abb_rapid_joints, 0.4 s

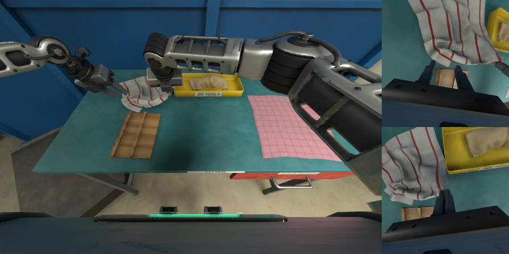R joints 86 -3 -93 71 63 -77 71, 536 88 960, 43 4 -90, 9 -100 0, 2. L joints 95 63 -105 94 -80 55 24, 519 290 958, 30 -31 -90, -9 -95 30, 48. Torso joints 438. Base. Head 0 55. Camera 112 0 1300, 57 0 -82, 0 -100 0
T_ROB_R: MoveAbsJ [85.7,-2.5,-92.5,70.6,62.7,-77.5,71.3], vmax, fine, tool0;
T_ROB_R: g_MoveTo 2.2;
T_ROB_L: MoveAbsJ [95.0,63.1,-105.0,93.6,-80.1,54.9,24.3], vmax, fine, tool0;
T_ROB_L: g_MoveTo 47.7;
Set_torso [437.5];
Set_base [0.0,0.0,0.0];
Set_head [-0.1,55.0];

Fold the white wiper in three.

T_ROB_R: MoveAbsJ [91.3,-2.9,-89.9,70.9,67.5,-81.4,70.2], vmax, fine, tool0;
T_ROB_R: g_MoveTo 0.0;
T_ROB_L: MoveAbsJ [93.3,67.7,-102.7,93.5,-71.0,52.3,1.9], vmax, fine, tool0;
T_ROB_L: g_MoveTo 50.7;
